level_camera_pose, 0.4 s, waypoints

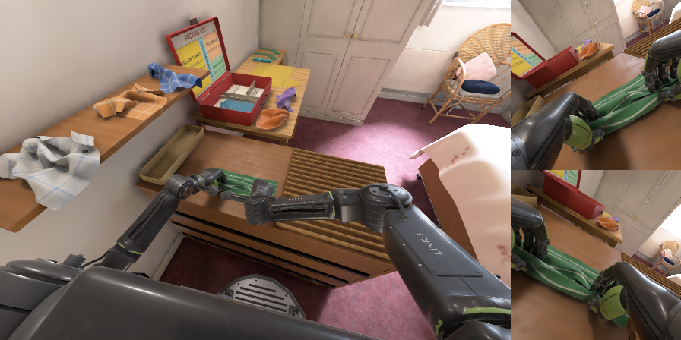R -1 596 366, -12 96 25, 30 -20 93, 10, tips 16 38 122, 21 61 124, 4 64 125, -12 61 122, -27 62 109. L -137 595 410, 24 96 13, -30 20 -93, 12, tips 16 -36 123, 21 -62 125, 4 -64 125, -12 -61 121, -28 -62 110. Base. Head 12 50. Camera 1315, 0 77 64, 100 0 0
R500649341488596525530480593010t500500500i500500500m500500500r500500500l500500500 L466649353524596513470520407012t500500500i500500500m500500500r500500500l500500500 B500500500 E500500

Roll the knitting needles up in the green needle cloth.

R500649341488596525530480593005t500502500i500498500m500498500r500499500l500499500 L466649353524596513470520407000t500497499i500503499m500501500 E499500
